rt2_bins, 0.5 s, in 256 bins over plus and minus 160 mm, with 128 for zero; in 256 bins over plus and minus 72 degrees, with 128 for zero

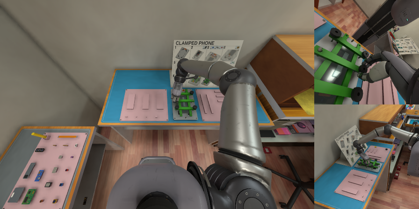R 487 -120 58, 0 0 -100, -94 33 0, 22, tips 13 22 105, 20 56 106, 5 57 105, -8 34 56. Base. Head 0 59. Camera 120 -1 602, 51 0 -86, 0 -100 0

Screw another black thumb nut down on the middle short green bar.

0 128 127 128 128 128 129 246 129 141 123 127 122 126 128 123 126 128 128 126 128 128 128 128 128
